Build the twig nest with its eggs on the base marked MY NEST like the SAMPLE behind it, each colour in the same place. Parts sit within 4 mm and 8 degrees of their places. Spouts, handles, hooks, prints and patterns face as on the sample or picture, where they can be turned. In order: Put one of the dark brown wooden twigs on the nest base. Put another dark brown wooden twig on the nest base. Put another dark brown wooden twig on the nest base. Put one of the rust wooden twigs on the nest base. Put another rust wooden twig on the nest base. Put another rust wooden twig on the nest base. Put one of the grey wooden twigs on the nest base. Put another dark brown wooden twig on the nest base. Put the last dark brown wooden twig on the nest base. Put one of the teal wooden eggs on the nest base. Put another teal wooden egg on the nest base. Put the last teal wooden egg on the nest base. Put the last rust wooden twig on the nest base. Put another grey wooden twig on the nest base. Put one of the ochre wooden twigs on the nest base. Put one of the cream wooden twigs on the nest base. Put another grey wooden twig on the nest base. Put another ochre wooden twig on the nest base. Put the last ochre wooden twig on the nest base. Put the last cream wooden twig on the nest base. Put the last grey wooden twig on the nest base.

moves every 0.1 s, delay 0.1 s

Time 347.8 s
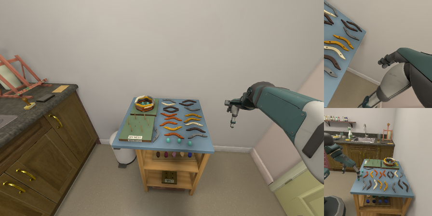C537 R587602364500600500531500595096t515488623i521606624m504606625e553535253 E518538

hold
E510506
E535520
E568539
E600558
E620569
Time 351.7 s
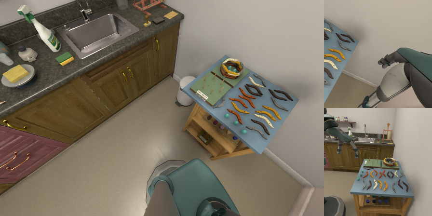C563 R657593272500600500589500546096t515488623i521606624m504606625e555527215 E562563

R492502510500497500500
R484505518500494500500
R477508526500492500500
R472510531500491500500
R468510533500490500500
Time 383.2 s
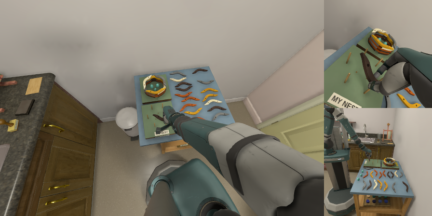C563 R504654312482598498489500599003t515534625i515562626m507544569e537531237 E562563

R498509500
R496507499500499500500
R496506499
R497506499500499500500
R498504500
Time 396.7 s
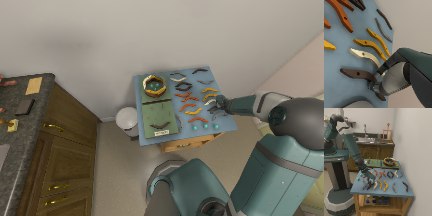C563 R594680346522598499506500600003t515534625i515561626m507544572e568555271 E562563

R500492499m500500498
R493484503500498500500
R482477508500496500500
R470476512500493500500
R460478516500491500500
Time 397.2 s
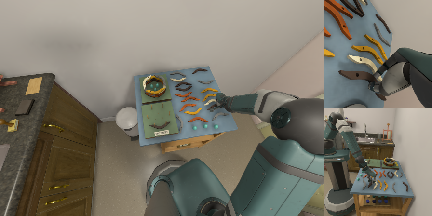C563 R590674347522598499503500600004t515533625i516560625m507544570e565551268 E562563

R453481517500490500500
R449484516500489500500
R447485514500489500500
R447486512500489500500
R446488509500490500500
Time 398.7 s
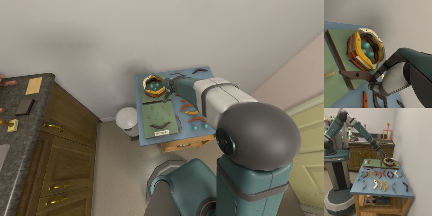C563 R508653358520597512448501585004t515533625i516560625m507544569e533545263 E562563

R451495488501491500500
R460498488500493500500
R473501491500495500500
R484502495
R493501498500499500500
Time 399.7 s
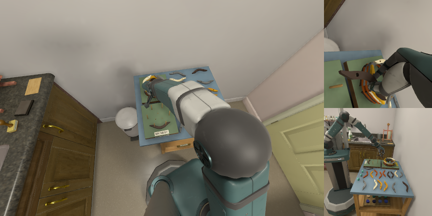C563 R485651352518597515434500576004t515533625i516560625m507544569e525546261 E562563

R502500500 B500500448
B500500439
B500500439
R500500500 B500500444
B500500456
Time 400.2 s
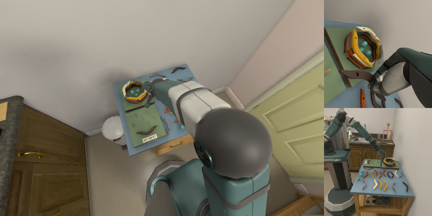C563 R485651352518597515435500576003t515533625i516560625m507544569e524546260 E562563

B500500473
R499499500 B502500491
R498499499 B512500500
B526500502
B540500501
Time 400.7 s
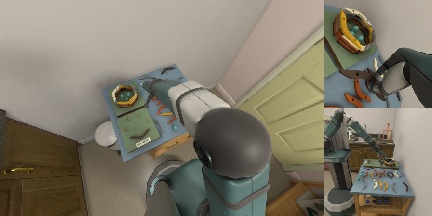C563 R485651352518597515434500576003t515533625i516560625m507544569e525546260 E562563

B551500501
B557500501
B559500500
R500500500 B556500500
B548500500
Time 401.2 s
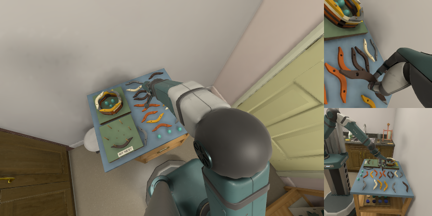C563 R484651352518597515434500576003t515533625i516560625m507544569e522546259 E562563

B537500500
B522500500
B508500501
B500500509
B499500521
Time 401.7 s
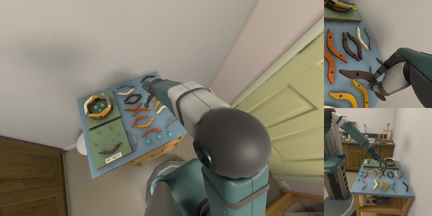C563 R484651352518597515434500576003t515533625i516560625m507544569e525546260 E562563

R500500500 B500500535
B500500547
R499500499 B500500557
B500500566
R500499500500500500500 B500500571
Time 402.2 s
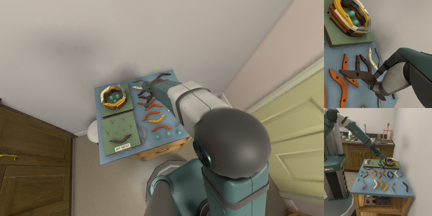C563 R484652352518597515434500575003t515533625i516560625m507544569e526546261 E562563

R500499500 B500500575
B500500576
B500500575
B500500570
B500500564
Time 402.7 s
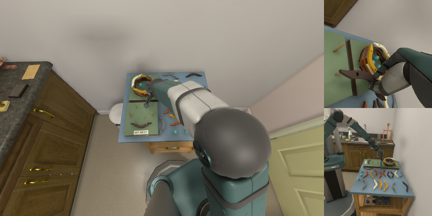C563 R484651352518597515434500575003t515533625i516560625m507544569e526546261 E562563

B500500556
B500500546
B500500534
R501500500 B500500520
B500500508
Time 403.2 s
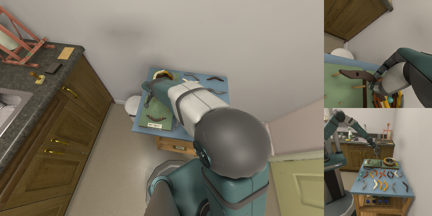C563 R484651352518597515434500575003t515533625i516560625m507544569e525546261 E562563

R501500500
hold
hold
hold
R498503499
R497506497500500501500
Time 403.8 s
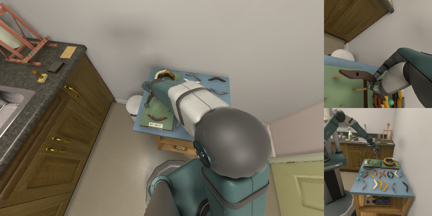C563 R484652352518597515434500576003t515533625i516560625m507544569e525546261 E562563

R497508497
R497507497
R498504498
hold
R500500500499501500500
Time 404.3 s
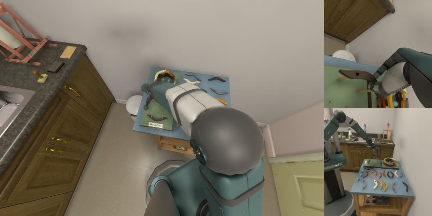C563 R483655351517597515434500576003t515533625i516560625m507544569e524547261 E562563

hold
R500500500500500500500
R500500500
R500502500
R499505500
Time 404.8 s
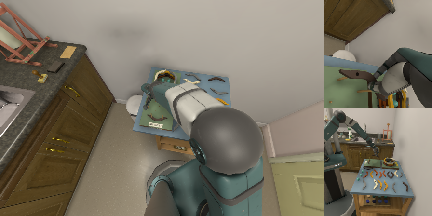C563 R483655351517597514435500576003t515533625i516560625m507544569e524547262 E562563

R499506500
R500506500
R501507500
R500507500
R500506500
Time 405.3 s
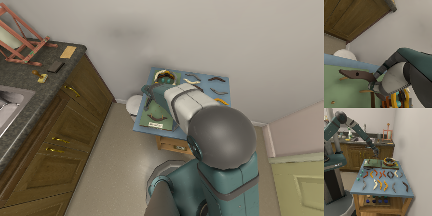C563 R483659351517597514435500576003t515533625i516560625m507544569e523548263 E562563

R500505499
R500504499
hold
R500500500
hold
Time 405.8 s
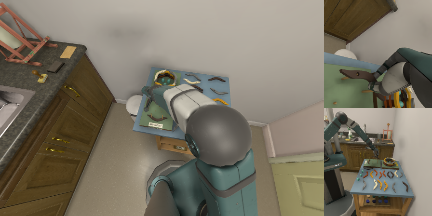C563 R483661351517598514435500576003t515533625i516560625m507544569e522549264 E562563

R500500500
R500504500
R500509500
R500514500
R500519500
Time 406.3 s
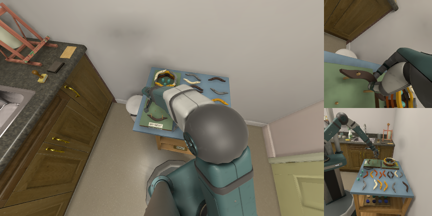C563 R483663351517598514435500576003t515533625i516560625m507544569e522550265 E562563

R500521499
R500520500501500500500
R500515500
R500510500
hold
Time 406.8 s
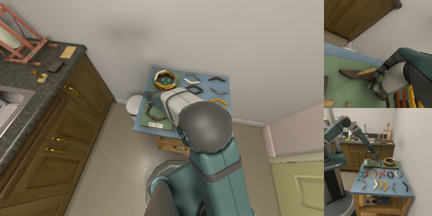C563 R483673351517597515435500576003t515533625i516560625m507544569e520556269 E562563

R500501500
hold
hold
Rt500503500i500498500
Rt500499500i500499500
Rt500498500i500502500
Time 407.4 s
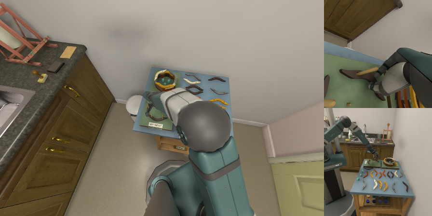C563 R483674351517597515435500576004t515533625i516560626m507544569e520556270 E562563

Rt500496500i500504500
Rt500493499i500508499m500500501
Ri499506500m500500502
Rt500497500m500499503
Rt500499500m499500502
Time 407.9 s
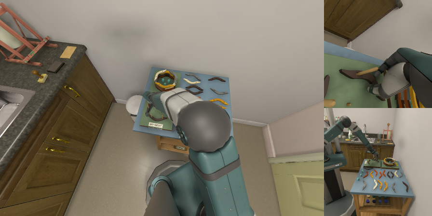C563 R483674351517597515435500576013t515527624i515567625m507544570e520556270 E562563

R500497499m499500502
R500491499i500499500m500500502
R501480500m500500502
R502467502
R507459507500501500500
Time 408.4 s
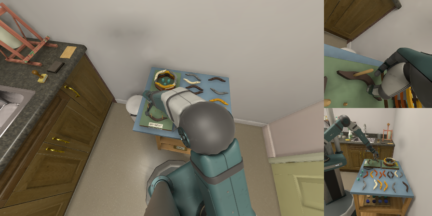C563 R483669351517597515435499576014t515526624i515568626m506543574e521554268 E562563

R514456514501502499500
R522461523501503498500
R530471531502504498500
R535482534502504498500
R539490535502505497500
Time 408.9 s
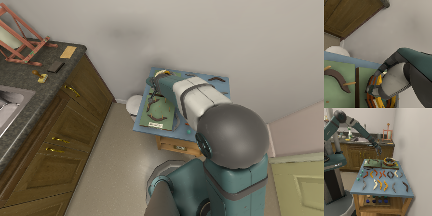C563 R492649361519597516438499578014t515526624i515567626m506543574e527547264 E562563

R542496534502505497500
R544500534503505497500
R545503532503505497500
R546506530503505497500
R547508528502505497500
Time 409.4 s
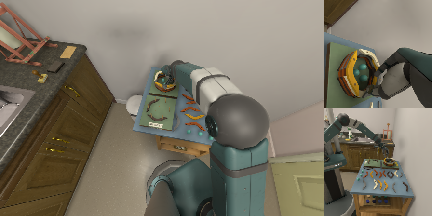C563 R514647379525595518445499584014t515526624i515567626m506543574e534553272 E562563

R547509526502505497500
R548510524502504497500
R549511523502504497500
R550512521502504497500
R550513519502505497500
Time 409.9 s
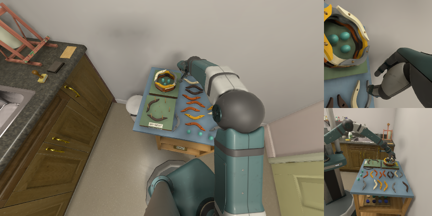C563 R539652393532593518452499588014t515526624i515567626m506543574e543563281 E562563

R550513517502504497500
R550513516502504497500
R550514515502504497500
R551514513502504497500
R552514511501504497500
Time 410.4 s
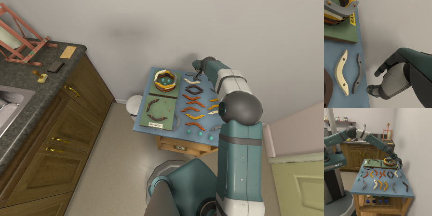C563 R566660402538591518460499592014t515526624i515567626m506543574e554575288 E562563

R552514510501504497500
R550514508501504497500
R547512506501504497500
R538508504501503498500
R526504502501502498500
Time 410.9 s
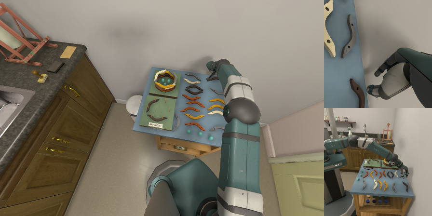C563 R593667407544588515467500594014t515526624i515567626m506543574e564590291 E562563

R515500501
hold
hold
hold
R501505500
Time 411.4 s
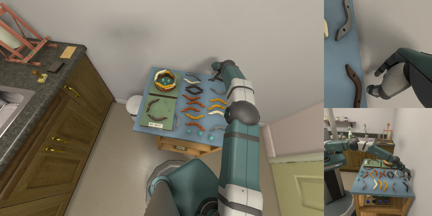C563 R600668408546588515469500595014t515526624i515567626m506543574e567595292 E562563

R501511500
R500518500
R500522499
R500520499
R500516500
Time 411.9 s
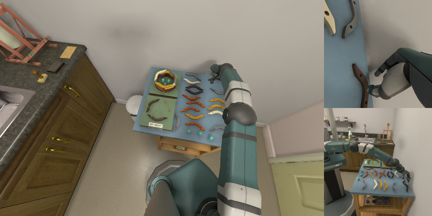C563 R600675408546588515469500595014t515526624i515567626m506543574e568599292 E562563

R500511500
R500507500
R500503500
hold
hold
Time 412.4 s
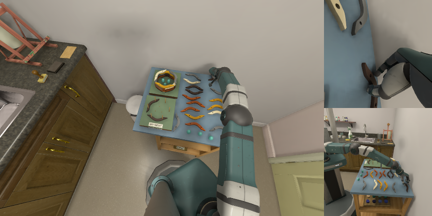C563 R600680408546587515469500595014t515526624i515567626m506543574e568603293 E562563

Rt500505500i500493500
hold
Rt500505500i501493500
Rt500504500i501495499
Rt500504500
Rt500502500
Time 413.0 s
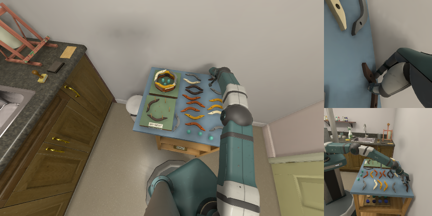C563 R600680408546587515469500595005t515531624i516561626m506543574e568603293 E562563

Rt500502499i500495499m500500499
Rm500500497
Rt501503499
Rm500500497
hold
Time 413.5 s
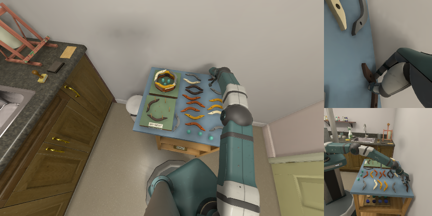C563 R600680408546587515469500595004t515532624i516558626m506543572e568603293 E562563

R500495500
R498488499500501501500
R489480496500501502500
R478475493500501504500
R467475489500501506500
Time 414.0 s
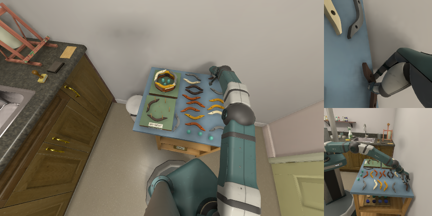C563 R598676407545588515469499595004t516532624i516558626m506543570e567598292 E562563

R459478485500502507500
R455480482499502508500
R454482481499502508500
R455483480499502508500
R455484478499503509500
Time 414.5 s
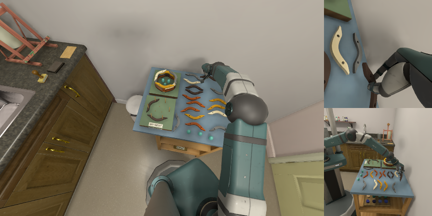C563 R577665399534593514473496596004t516532624i516558626m506543570e558576287 E562563

R456484476498503509500
R456485476498503508500
R457485474498503508500
R458486472498503508500
R459486471497503508500
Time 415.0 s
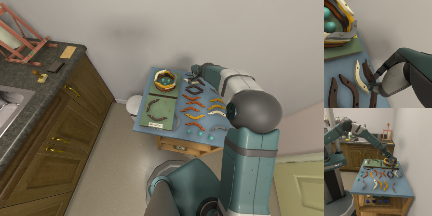C563 R553656386520597511479494597004t516532624i516558626m506543570e549559278 E562563

R459486469497503508500
R461486468497503508500
R462486466497504508500
R463487465496504509500
R464488464496504508500
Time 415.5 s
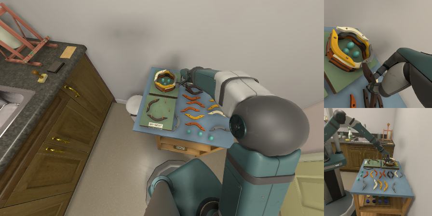C563 R531649369505600506485495599004t516532624i516558626m506543570e542547266 E562563

R468489465496503507500t499503499m500500499
R473491468497503507500
R480495476498503505500
R487498484498502503500
R493499493
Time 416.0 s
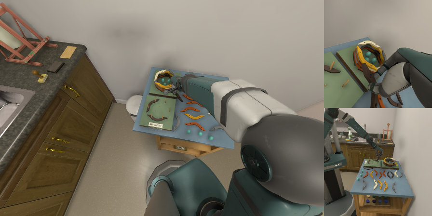C563 R516644352492600501492498600004t515531624i516558626m506544570e539538254 E562563

hold
hold
hold
R500500500500500500500 B500500498
B500500489
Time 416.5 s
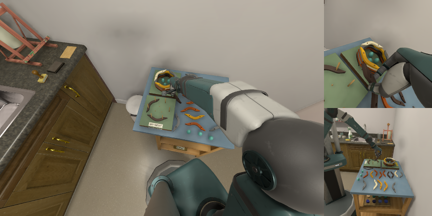C563 R514644350491600500492500600004t515531624i516558626m506544570e538538253 E562563

B500500476
R501500500 B500500463
B500500452
R501500499 B500500443
B500500435
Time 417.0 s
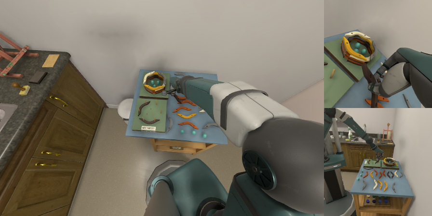C563 R514644350491600500492500600004t515531624i516558626m506544570e537538253 E562563

R501500500 B500500429
R501500500t501504499 B500500425
B500500423
B500500423
B500500426
